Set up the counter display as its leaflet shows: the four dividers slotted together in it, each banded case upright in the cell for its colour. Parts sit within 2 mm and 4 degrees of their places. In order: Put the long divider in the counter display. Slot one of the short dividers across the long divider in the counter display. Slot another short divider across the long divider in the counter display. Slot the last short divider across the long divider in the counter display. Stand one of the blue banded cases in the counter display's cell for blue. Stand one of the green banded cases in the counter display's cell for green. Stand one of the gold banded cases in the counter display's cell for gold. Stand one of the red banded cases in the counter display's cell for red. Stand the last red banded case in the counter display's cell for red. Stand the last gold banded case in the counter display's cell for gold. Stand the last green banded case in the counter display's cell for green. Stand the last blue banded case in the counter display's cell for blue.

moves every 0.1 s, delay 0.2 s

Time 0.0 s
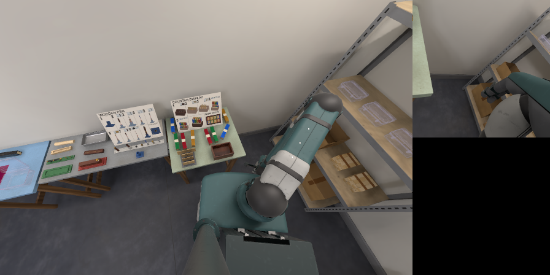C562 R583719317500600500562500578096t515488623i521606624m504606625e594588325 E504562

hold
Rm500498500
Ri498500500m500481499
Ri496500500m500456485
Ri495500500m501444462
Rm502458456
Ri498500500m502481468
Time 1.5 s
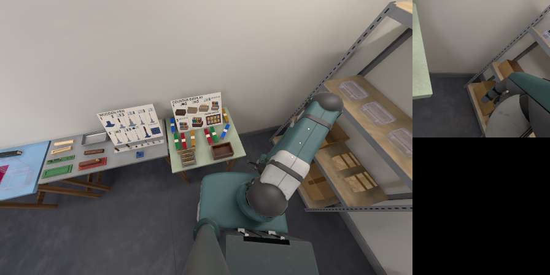C562 R586722321496600498564504577055t515499624i515595625m506544574e594588325 E504562

R540507553493507510500t500511485i501489487
R542495554493508510500t501512488i501490493
R541485553492508510500t501512494i501490498
R539475551492507510500t502515498i502488500
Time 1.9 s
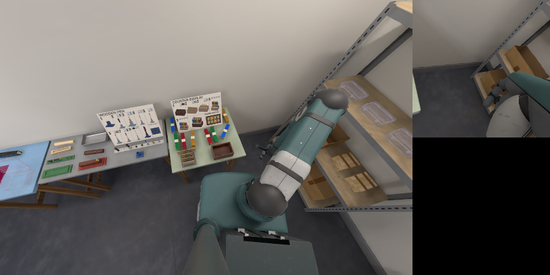C562 R601728342481598490569520570030t516515610i516577609m506544574e593583324 E504562

R535467547492507509500t501510499i501488500
R532458543493507508500i502488500
R529452538493507508500i500494500
R525447534492507508500t500504500i500496500
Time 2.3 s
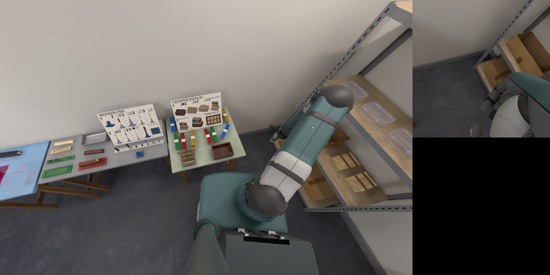C562 R616716362467593482572537559009t517529606i518563608m506544574e592578322 E504562

R521444529492506507500t500507500i500498500
R521440521493507507500t500499499i501496498
R523439512493508506500t501505497i502490495m500500497
R531446497494510505500t500502500i500500499m500500501
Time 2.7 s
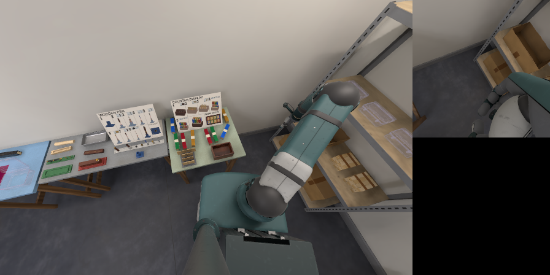C562 R626694376455586477572550547001t517534606i518557608m506544574e591574320 E504562

R541457482495512504500t500502501i499503501m500500501
R548470467496514503500t500501502
R550480458498514502500t501502498i501497499m500500499
R549489453499514501500t501508495i502490495m500500497
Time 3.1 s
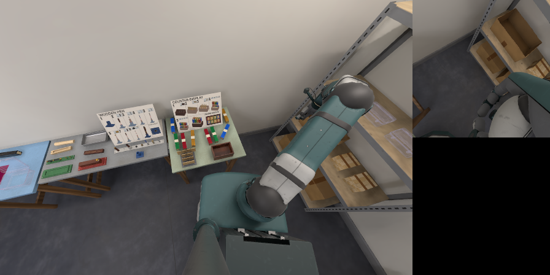C562 R640672373446581478575558532000t518536606i519556607m506543574e594571316 E504562

R546495450499513501500t500501500i500501501m499500500
R543499447499513501500m500500501
R541500444500513500500
R536500447500512500500
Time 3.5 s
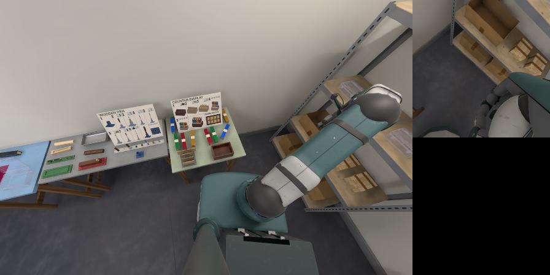C562 R659668353441580488578560515000t518539605i520553606m506543573e603570306 E504562

R530500451500510500500
R521500462500508500500
R514500474500506500500
R509500482500504500500
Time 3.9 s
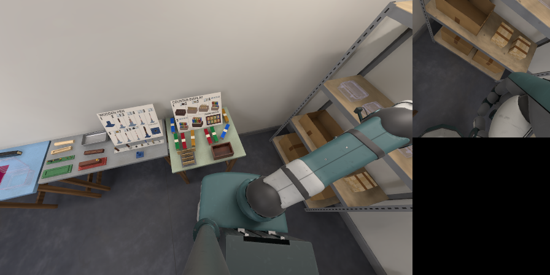C562 R674668333440580498580560502000t518538606i519557608m506544574e610571295 E504562

R507500485500503500500
R505500490
R503500495
hold
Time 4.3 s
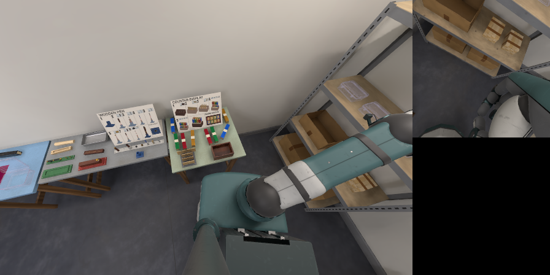C562 R678668325440580502580561497000t518538606i519557608m506544574e612571289 E504562

hold
hold
B500500502
B500500507
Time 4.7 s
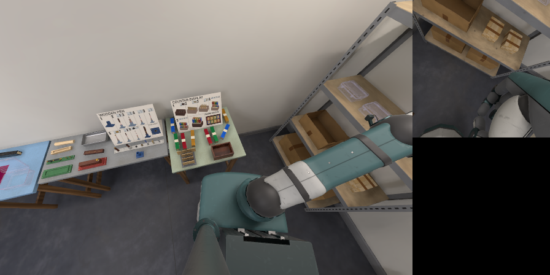C562 R678668324440580502580561497000t518538606i519557608m506544574e613571289 E504562

B500500514
B501500522
R499499501 B501500529
B501500536
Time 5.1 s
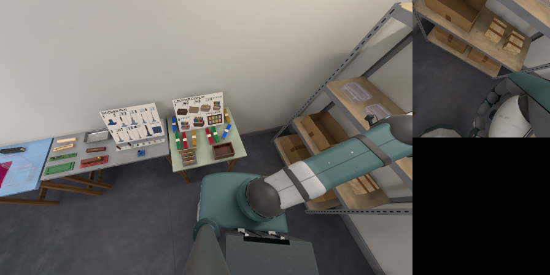C562 R678668324440580502580561497000t518538606i519557608m506544574e613571289 E504562

R499500501 B501500542
B502500548
B502500554
B502500560
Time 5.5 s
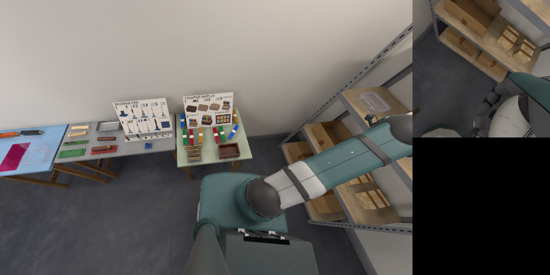C562 R678668325440580502580561497000t518538606i519557608m506544574e613571288 E504562

R499500501 B502500566
B503500570
B503500574
B503500578
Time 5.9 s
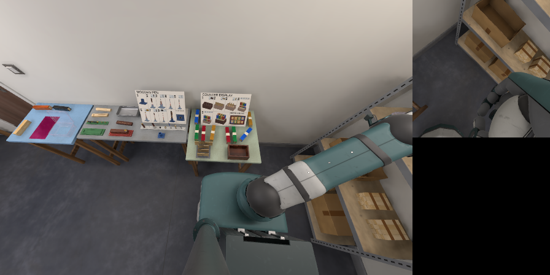C562 R677668325439580502580561497000t518538606i519557608m506544574e612571290 E504562

B502500582
B502500584
B503500586
B503500587
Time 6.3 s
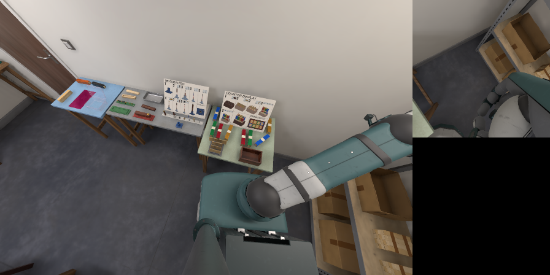C562 R677668325439580502580561497000t518538606i519557608m506544574e612571289 E504562

R500500501 B503500589
B503500589
B503500589
B503500588
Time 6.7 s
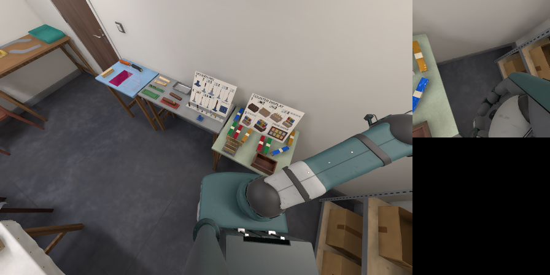C562 R677668325439580502580561497000t518538606i519557608m506544574e614571287 E504562

B503500587
B503500584
B503500581
B503500578
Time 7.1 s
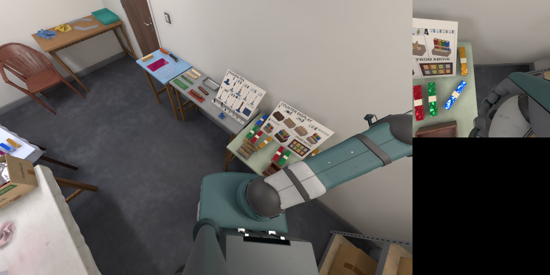C562 R677668325439580502580561497000t518538606i519557608m506544574e612571289 E504562

B503500575
B502500571
B502500565
B502500560
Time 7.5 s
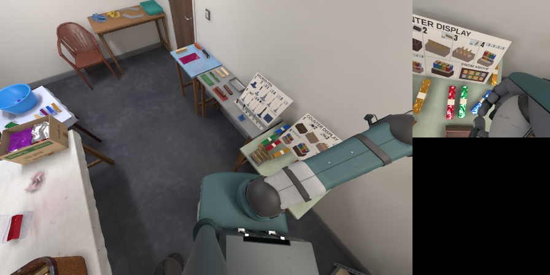C562 R677668325439580502580561497000t518538606i519557608m506544574e613571287 E504562

B502500554
B502500549
R500500499 B502500542
B501500536
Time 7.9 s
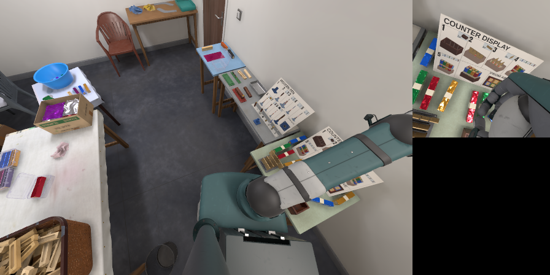C562 R677668325440580502580561497000t518538606i519557608m506544574e613571288 E504562

B501500528
R501499499 B501500521
B501500514
R501500499 B500500508
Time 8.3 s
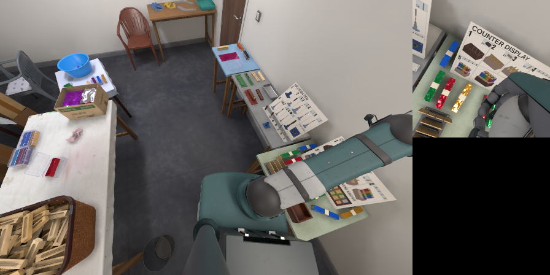C562 R678668325440580502580560497000t518538606i519557608m506544574e613571289 E504562

B494500508
R500500499 B482500521
R499500499 B467499539
R498499498 B454498554
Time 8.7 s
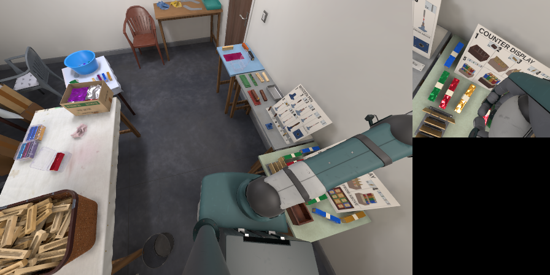C562 R678668324439580502580561497000t518538606i519557608m506544574e613571288 E504562

B447497562
B447497562
B454498555
B465499540
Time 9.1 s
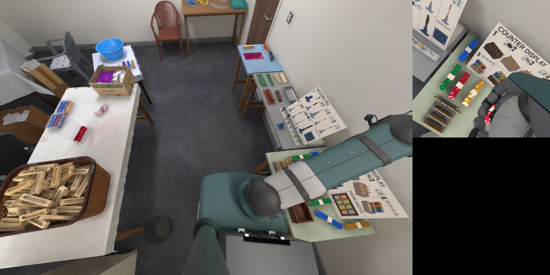C562 R678668325440580502580560497000t518538606i519557608m506544574e613571290 E504562

B481499523
R501500502
R501500502
hold
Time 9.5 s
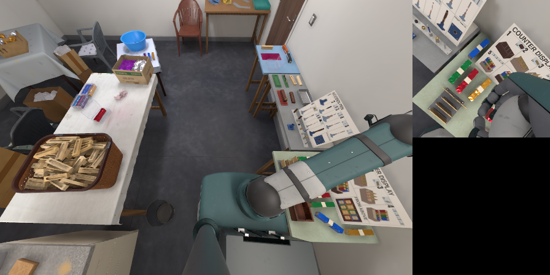C561 R678668325440580502580560497000t518538606i519557608m506544574e613571291 E504562

hold
hold
R500500499
hold
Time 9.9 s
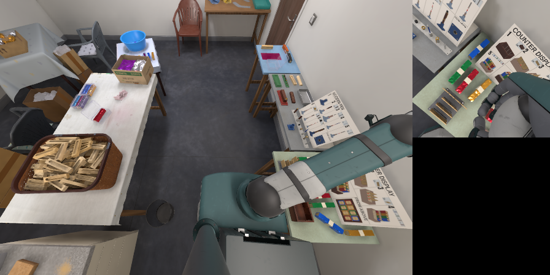C562 R678668325440580502580561497000t518538606i519557608m506544574e612571290 E504562

hold
hold
hold
E492499
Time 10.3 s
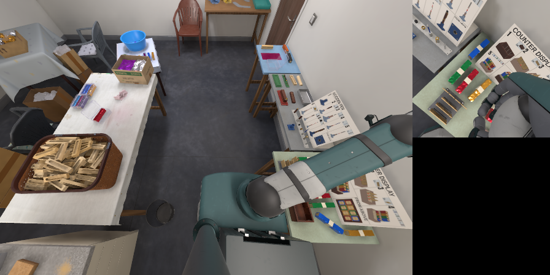C562 R678668324440580502580561497000t518538606i519557608m506544574e612571289 E504562

E470495
E438489
E403483
E375478
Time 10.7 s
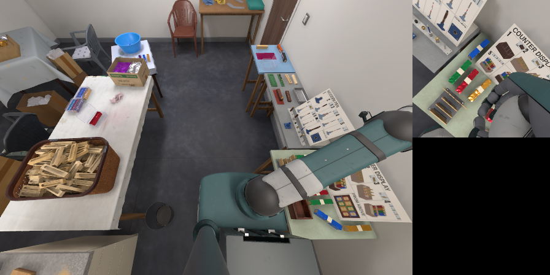C561 R672668334440580498580561502000t518538606i519557608m506544574e609571296 E501561

E355475
E348474
E352475
E369478
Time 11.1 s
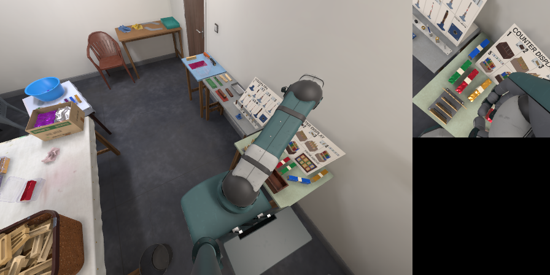C555 R586670413451580465565561546000t518538606i519557608m506544574e555573345 E467555

E397482
E433489
hold
hold
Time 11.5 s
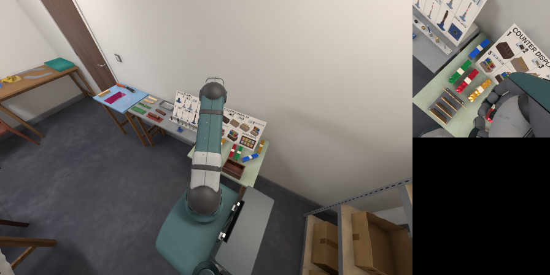C551 R497672431471580447538561570000t518538606i519557608m506544574e500574357 E441551

hold
hold
hold
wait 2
R500501500
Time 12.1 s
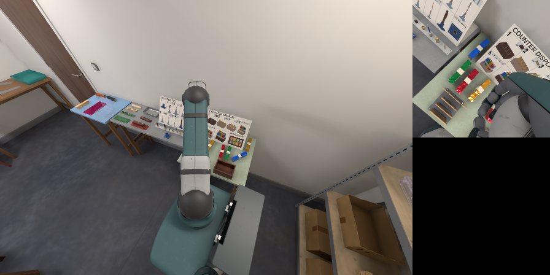C550 R481672430476580445532561573000t518538606i519557608m506544574e489574357 E436550

R500505500e500505500
R500510500e500510500
R500515500e500516500
R500519500e500519500
R500523500e500522500
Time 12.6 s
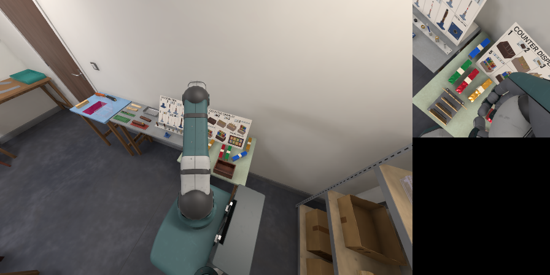C550 R481672430476580445532560573000t518538606i519557608m506544574e489575357 E436550

R500527500e500524501
R500526500e500524501
R500523499e500522500
R500521499e500521499
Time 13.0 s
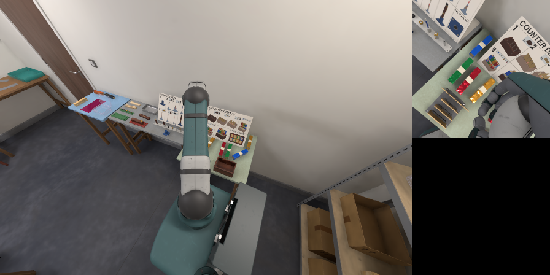C550 R481674430476580445532560573000t518538606i519557608m506544574e489574357 E436550

R500521499e500522500
R500522500e500522500
R500522501e500522500
R500521500e500521500
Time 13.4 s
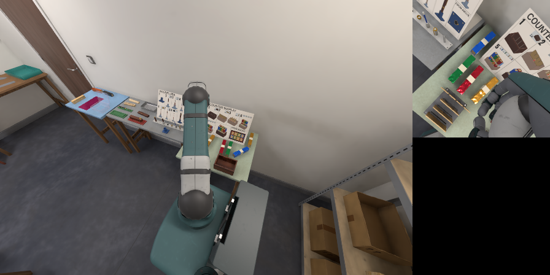C550 R481673430476580445532561573000t518538606i519557608m506544574e489574357 E436550

R500520500e500521500
R500521500e500521500
R500521500e500521500
R500521500e500520500
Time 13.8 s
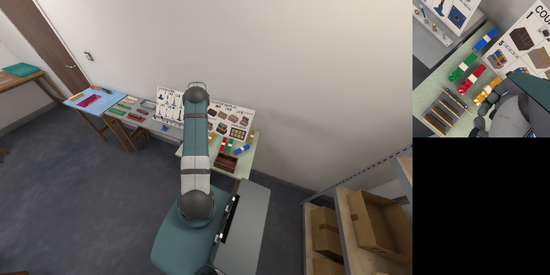C550 R481673430476580445532560573000t518538606i519557608m506544574e489574357 E436550

R500519500e500519500
R500519499e500519500
R500519499e500520499
R500522500e500522500
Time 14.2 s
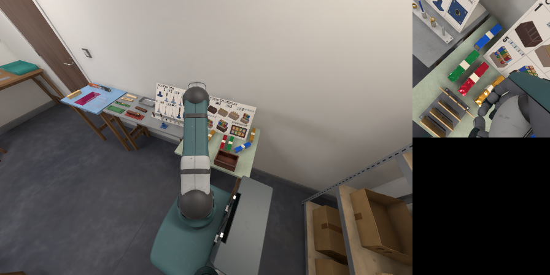C550 R481674430476580445532561573000t518538606i519557608m506544574e489575357 E436550

R499521500e500521500
R499520500e500520500
R500520500e500520500
R500519500e500520500
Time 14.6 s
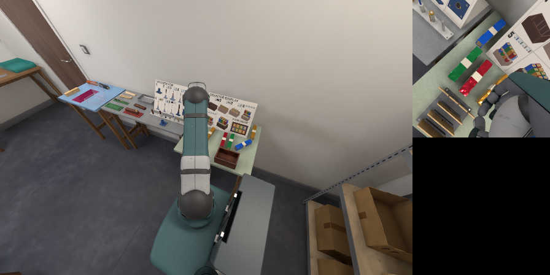C550 R481674430476580445532560573000t518538606i519557608m506544574e489575357 E436550

R500520500e500520500
R500520500e500520500
R500520500e500520500
R500517500e500519499
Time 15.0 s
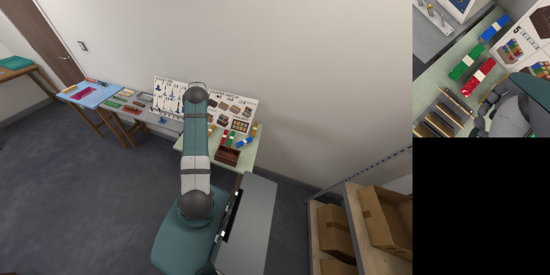C550 R481674430476580445532561573000t518538606i519557608m506544574e489574357 E436550

R500514500e500518498
R500510500e500513498
R500505500
hold
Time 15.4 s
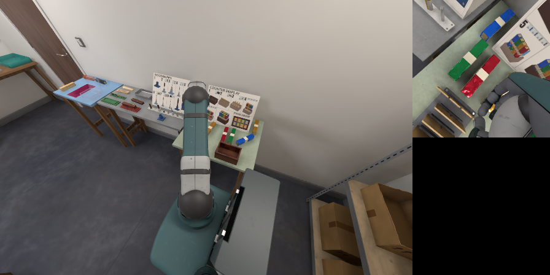C550 R481672430476580445532561573000t518538606i519557608m506544574e489574357 E436550

hold
hold
R498513497500499500500
R497524495
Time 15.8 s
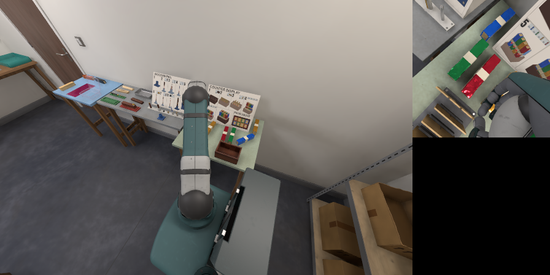C550 R481672430476580445532561573000t518538606i519557608m506544574e489574357 E436550

R497529495500499500500
R498525497500499500500
R499515498
hold
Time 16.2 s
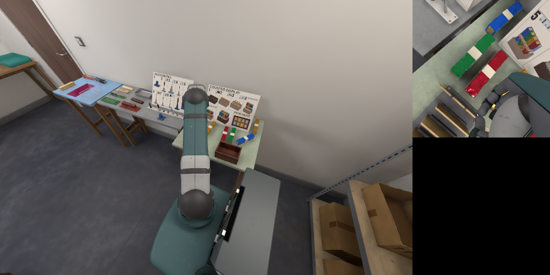C550 R480681429477580444531561573000t518538606i519557608m506544574e489577358 E436550

hold
hold
Rt500504509
Rt500508508
Rt500507507
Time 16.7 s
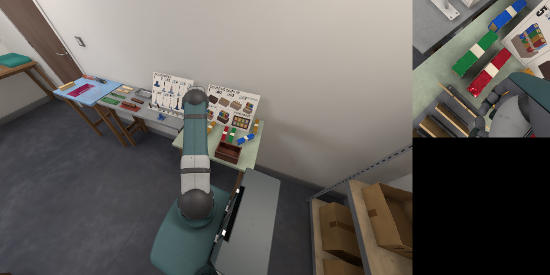C550 R480683428477580444531561573000t518538608i519557608m506544574e489579359 E436550

Rt499501507
Rt499497506
Rt499496505
Rt499496504
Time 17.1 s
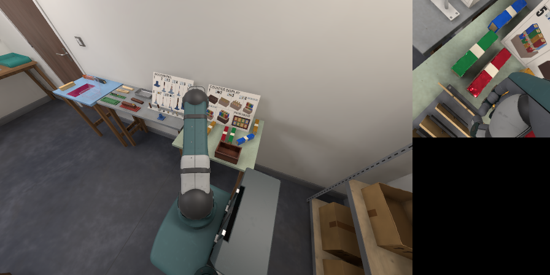C550 R480683428477580444531561573000t517541620i519557608m506544574e489579359 E436550

Rt499497503
Rt499497502
Rt499497501
Rt499498501
hold
R500502500t501500500
R501510500t501500500
R502520500
R503527499
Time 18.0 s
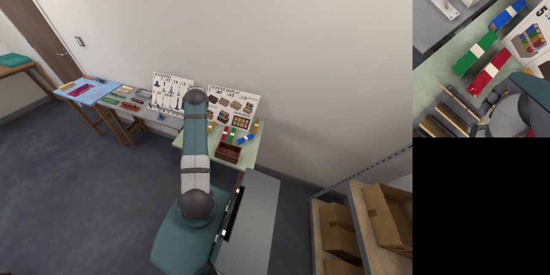C550 R480684428477580444531561573000t515536624i519557608m506544574e489579359 E436550

R502528499
R501526499
R500522499
R499516498
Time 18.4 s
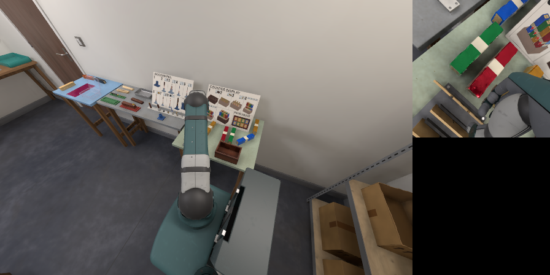C550 R481693428477579444531561573000t516536623i519557608m506544574e489585361 E436550

R498511496
hold
hold
R500500500
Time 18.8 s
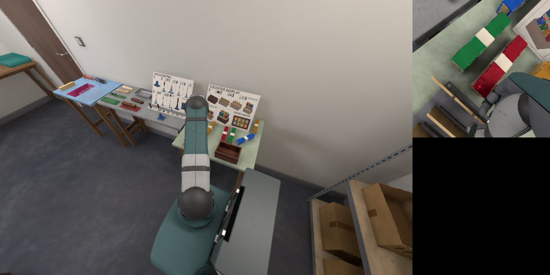C550 R481701427477579444531561573000t516536623i519557608m506544574e489589363 E436550

hold
Rt500496500
hold
Rt502509498
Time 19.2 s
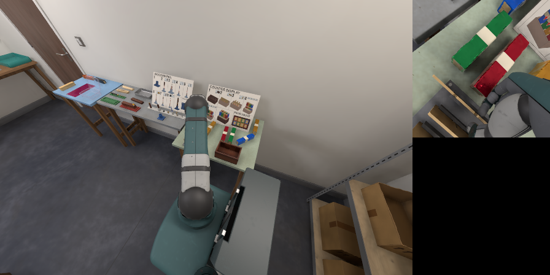C550 R481701427477580444531561573000t516536623i519557608m506544574e489589363 E436550

Rt502510498
Rt502511497
Rt502511496
Rt502510496
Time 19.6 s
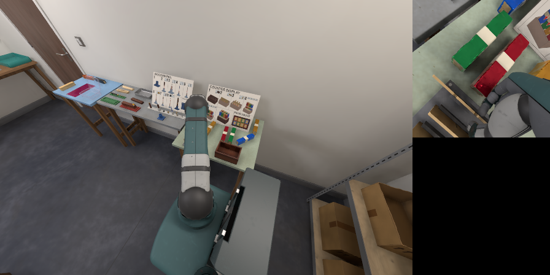C550 R481701427477580444531561573000t518541622i519557608m506544574e489588363 E436550

Rt503510496
Rt503510495
Rt502509496
Rt501509496
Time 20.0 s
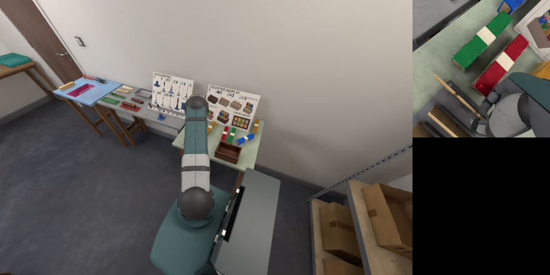C550 R481701427477580444531561573000t519546620i519558608m506544574e489588363 E436550

hold
Ri500498500
R500500499
R500497499
R500493500
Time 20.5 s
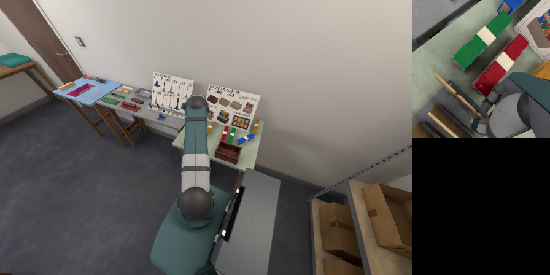C550 R481701427477580444531561573000t519547620i519559608m506544574e489588363 E436550

R500486500
R500478500
R500466500
R502458498
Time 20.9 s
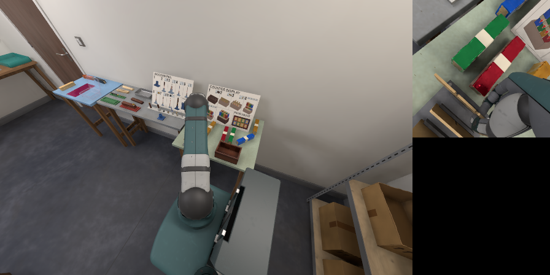C550 R481695427477580444531560573000t519547620i518559608m506544574e489585361 E436550

R513460490500499500500
R527470480501498500500
R539484472501498500500
R544494467501498500500
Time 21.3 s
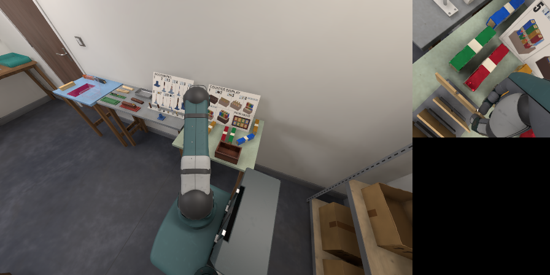C550 R486680423477580445530560574000t519548620i518559608m506544574e492572355 E436550

R546499465501498500500
R547499465501498500500
R547499465501498499500
R546500465501499499500
